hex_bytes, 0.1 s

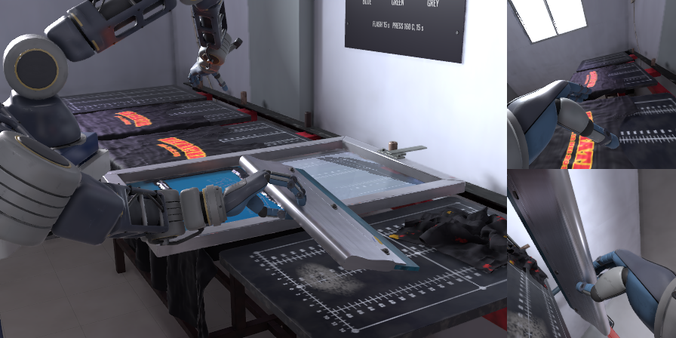R 57 353 930, 87 48 2, 48 -87 14, 17, tips 15 24 104, 18 53 105, 5 54 104, -10 52 102. L -129 288 1775, 26 79 56, 78 17 -60, 81, tips 12 11 103, 18 -89 104, 3 -90 106, -11 -90 102. Camera 1379, -1 30 95, 100 3 0

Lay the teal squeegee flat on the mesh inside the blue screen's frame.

8FB8888318607F67D7FA98008008008008008008008008008008008008007FF800800800800002800800800800800800800800800800800800
